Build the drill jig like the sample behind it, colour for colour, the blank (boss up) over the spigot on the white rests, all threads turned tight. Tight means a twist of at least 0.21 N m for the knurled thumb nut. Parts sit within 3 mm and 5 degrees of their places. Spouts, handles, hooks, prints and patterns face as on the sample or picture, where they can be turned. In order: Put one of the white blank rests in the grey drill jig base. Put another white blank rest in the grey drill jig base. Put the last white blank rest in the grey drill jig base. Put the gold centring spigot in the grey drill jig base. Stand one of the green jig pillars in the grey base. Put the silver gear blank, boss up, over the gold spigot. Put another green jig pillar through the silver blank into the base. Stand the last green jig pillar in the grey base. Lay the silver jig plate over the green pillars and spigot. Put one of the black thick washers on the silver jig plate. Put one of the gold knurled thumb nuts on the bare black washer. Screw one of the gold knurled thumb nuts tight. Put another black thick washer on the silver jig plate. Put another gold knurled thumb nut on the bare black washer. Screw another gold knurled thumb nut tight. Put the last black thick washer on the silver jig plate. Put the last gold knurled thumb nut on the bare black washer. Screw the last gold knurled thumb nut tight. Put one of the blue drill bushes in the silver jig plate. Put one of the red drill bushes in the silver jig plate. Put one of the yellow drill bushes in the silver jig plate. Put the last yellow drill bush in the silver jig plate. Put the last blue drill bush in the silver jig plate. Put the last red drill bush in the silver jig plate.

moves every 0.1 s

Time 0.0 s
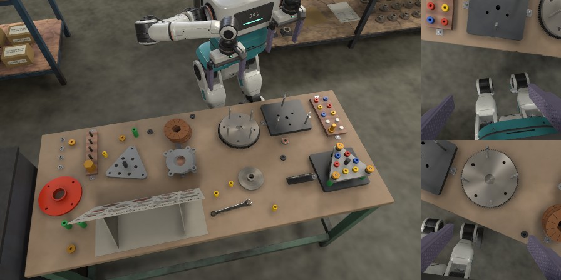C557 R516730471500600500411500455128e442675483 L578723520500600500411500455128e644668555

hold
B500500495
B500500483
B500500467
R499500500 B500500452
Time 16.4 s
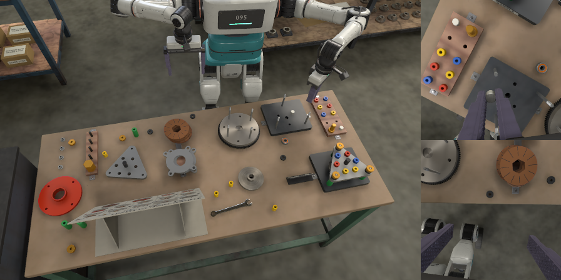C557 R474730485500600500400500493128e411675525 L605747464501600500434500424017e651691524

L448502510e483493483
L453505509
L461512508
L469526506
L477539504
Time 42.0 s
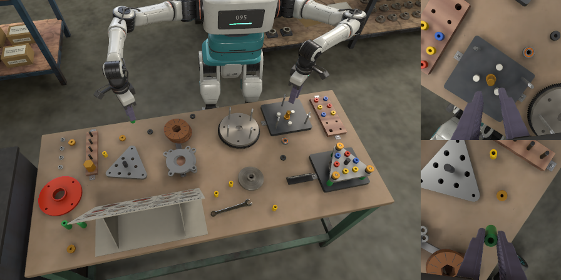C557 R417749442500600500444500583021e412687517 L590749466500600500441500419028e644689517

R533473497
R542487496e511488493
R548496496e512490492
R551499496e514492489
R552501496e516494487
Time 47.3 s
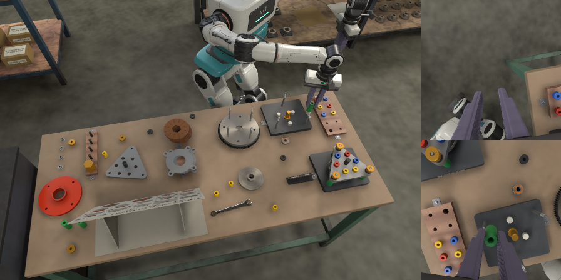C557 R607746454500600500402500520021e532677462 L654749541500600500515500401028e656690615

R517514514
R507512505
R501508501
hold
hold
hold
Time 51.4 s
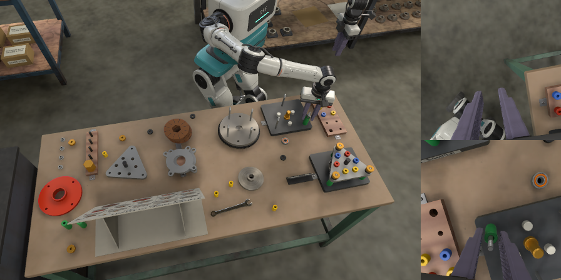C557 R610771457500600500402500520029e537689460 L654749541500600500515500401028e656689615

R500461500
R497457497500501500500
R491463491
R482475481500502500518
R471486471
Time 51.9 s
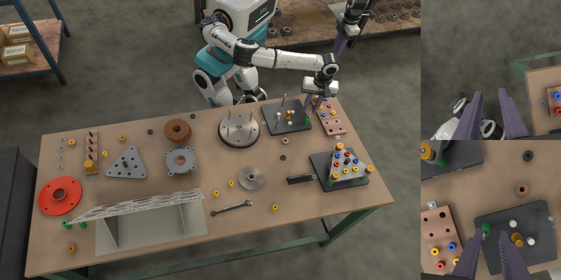C557 R605753451501600500402501522029e531681460 L654749541500600500515500401028e656689615

R464494465500502501500
R461498461500503501500e468500490
R461500461e469501492
R461500462500502500500e470504492
R461500461500502500500e472506493
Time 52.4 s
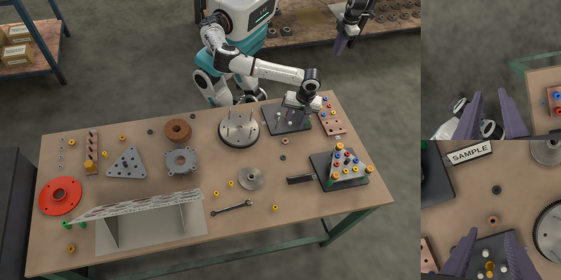C557 R584752430501600500403501526047e514682454 L654749541500600500515500401028e656690616

R461500461500502500500e475505495
R462500461500503501500e478506497
R462500461e482505498
R461501461499502500500
R461500461499502500500
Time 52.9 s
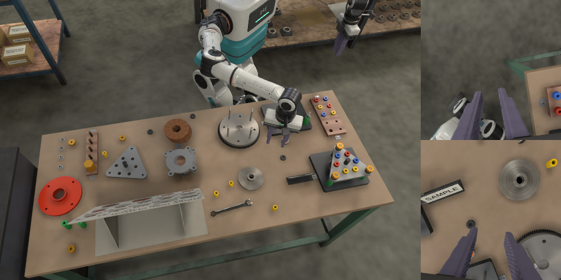C557 R563752408501600500405501530047e502685452 L654749541500600500515500401028e656690616

R462501462500502501500
R463502463500503501500
R467508467499503500500
R473520473499502500500
R481533480499502500500
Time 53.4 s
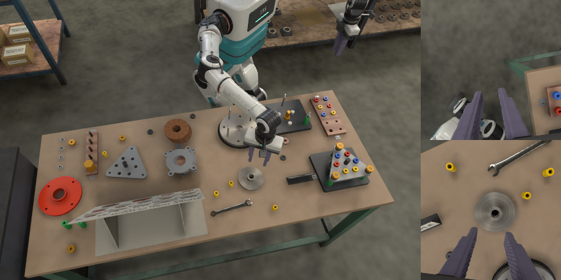C557 R545758390501600500406501534047e499691450 L653749541500600500515500401028e656690616

R488543487499503500500
R493541493
R498530497
R500516499
R501506500500501500500
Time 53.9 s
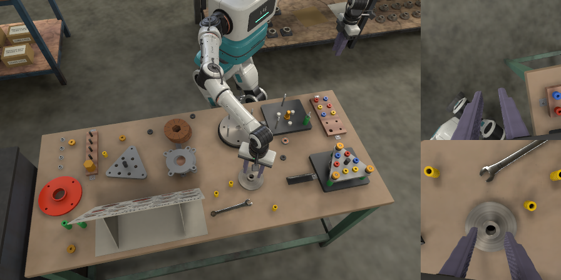C557 R542774388501600500407501536047e499698449 L654749541500600500515500401028e656690616

hold
hold
hold
hold
R500506500
R499512499
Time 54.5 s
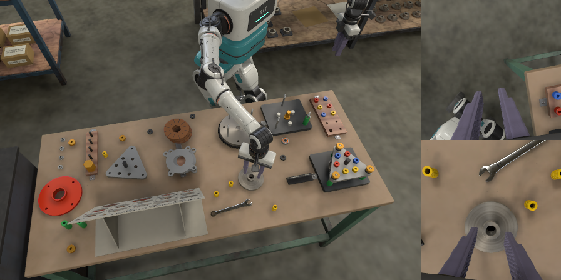C557 R543776388501600500407501537047e500699449 L654749541500600500515500401028e656690615

R499516499
R501516499
R501514500e505503499
R500511500
R499506500
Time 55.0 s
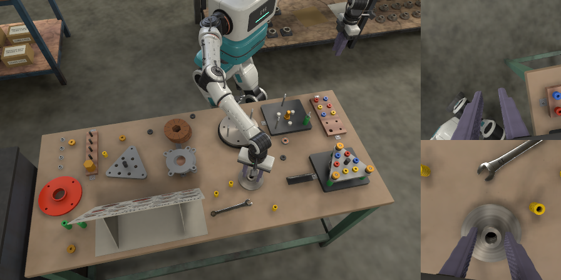C557 R543783388500600500407500537047e501702449 L654749541500600500515500401028e656690615

hold
hold
R501500500500500500460
R500500500500500500460
R500500500500500500460
hold
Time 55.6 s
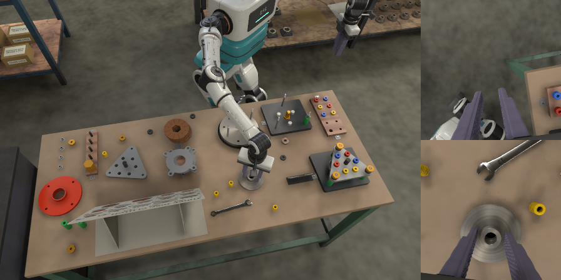C557 R542783388501600500407501537037e501702449 L654749541500600500515500401028e656690615

R500500500500500500463
hold
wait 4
R500492500
R500481500500500501500
R501463499
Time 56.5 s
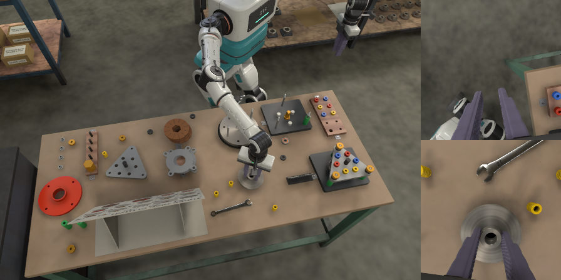C557 R542779387499600501407499537035e501701449 L654749541500600500515500401028e656690615

R502448501
R503443503
R505445508
R509452515
R515461523
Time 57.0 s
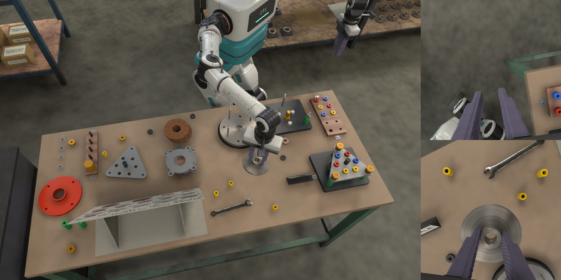C557 R545752392500600500407500537035e499690451 L654749541500600500515500401028e656690615

R520476532
R524489539e489489503
R527496544e491491503
R528497546e496493502
R529497546e500494502
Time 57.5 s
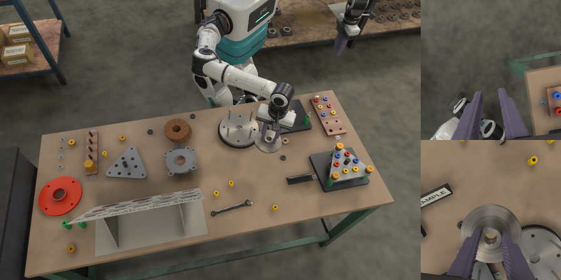C557 R559748414500600499407500537035e494684452 L654749541500600500515500401028e656689615

R529497546e505493502
R529496546e509492502
R529497546e512492502
R529497546e516492502
R528497546e519491503
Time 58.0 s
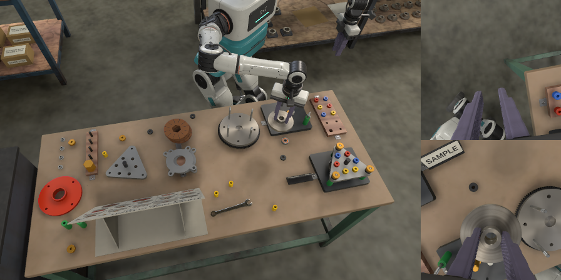C557 R575748439500600500407500537035e500680453 L654749541500600500515500401028e656689615

R528497546e521491504
R528498545e524491505
R526503543e525493505
R523510538e524497504
R517522527e520504502
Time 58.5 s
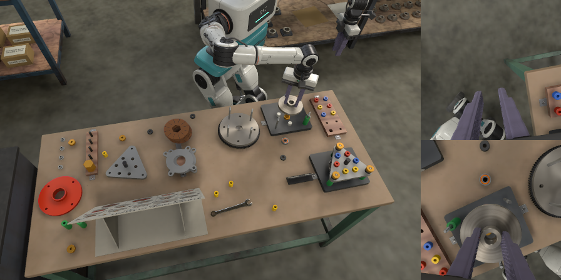C557 R588752462500600500407500537035e513677456 L654749541500600500515500401028e656689615

R510531517e515510499
R504529508e509510498
R501518502e504507498
R500507500e501503499
hold
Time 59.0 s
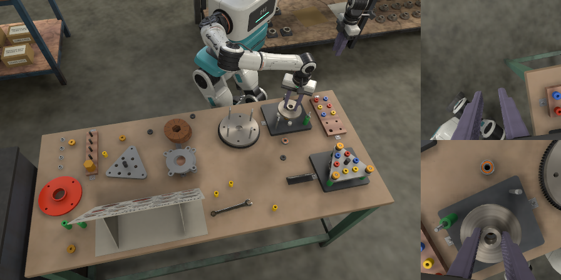C557 R590764465500600500407500537035e517681455 L654749541500600500515500401028e656689615

hold
R500497500
R500498500
R500502500
R500506500
R500507500
R500506501
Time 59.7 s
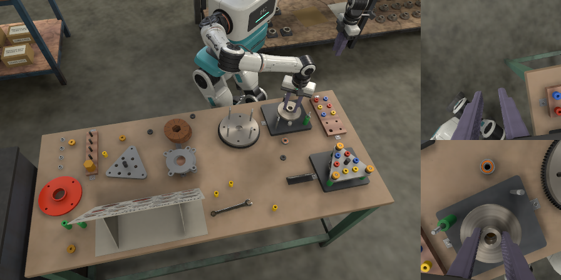C557 R590767465500600500407500537035e518682455 L654749541500600500515500401028e656689615

R500502501
hold
R500497500
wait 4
R500497501
hold
hold
hold
R500501500
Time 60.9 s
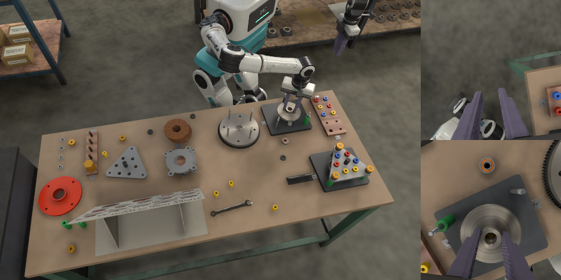C557 R590769466500600500407500537035e518683455 L654749541500600500515500401028e656689615

R500506500
R500510500
R500511501
R500509501
R500506501
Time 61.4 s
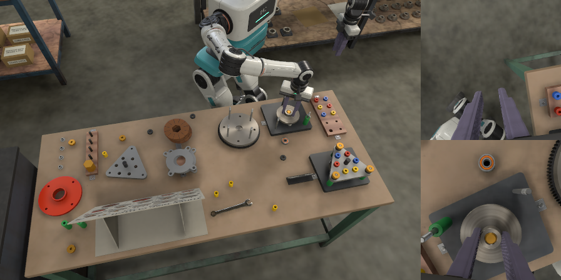C557 R590775466500600500407500537035e519686454 L654749541500600500515500401028e656689615

hold
hold
hold
hold
R500500500500500500510
R500500500500500500509
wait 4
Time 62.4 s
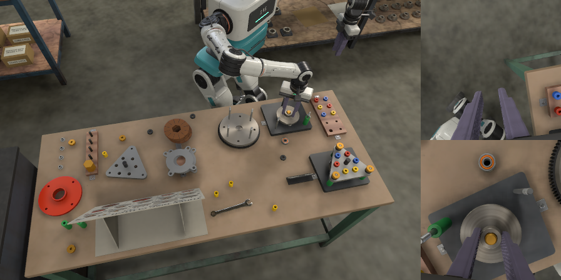C557 R590775466500600500407500537039e519686454 L654749541500600500515500401028e656689615

hold
hold
R499499500 L500500501500499500505
R499493500 L504500505500496500500
R500485500 L509500511500490500500
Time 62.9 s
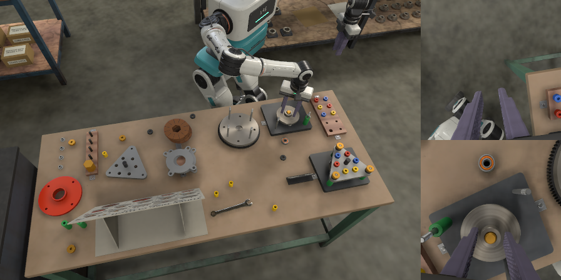C557 R590773466500600500407500537044e519685454 L655749542500600500520500402028e656690616

R500472500e496485504 L516500520500482500500
R500461500 L523500528500475500500
R500456501 L525499532500472500500
R500458500 L524499530500473500500
R500469499 L518500522500480500500
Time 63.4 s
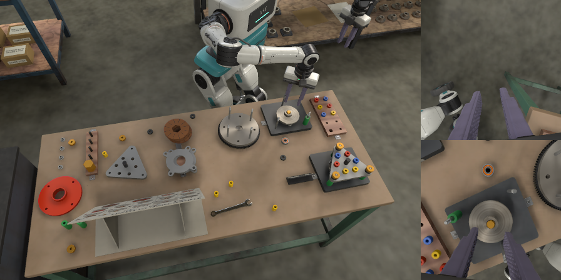C557 R590752466501600500407501537044e516677456 L666749557500600500561500421033e655692630

R500481500 L512500514500487500500
R500491500 L506500507
hold
L500500500501500500500
hold
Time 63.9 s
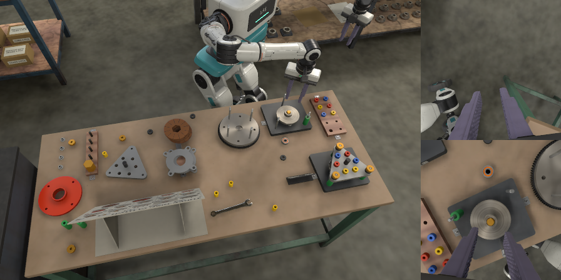C557 R590749466500600500407500537044e516675457 L669749560500600500568500426033e655692633

hold
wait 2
B500500499
B500500495
B500500489
B500500483
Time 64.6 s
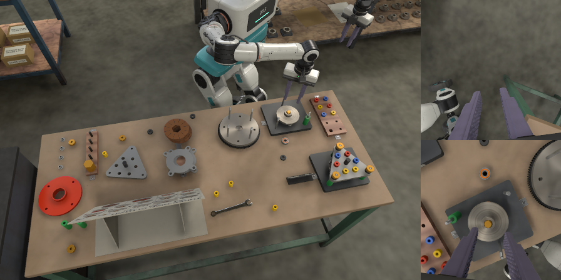C557 R588749464500600500408500539044e514676457 L668749557500600500566501425033e655692631

B500500478
L500500499 B500500473
B500500468
L499500499 B500500462
B500500457
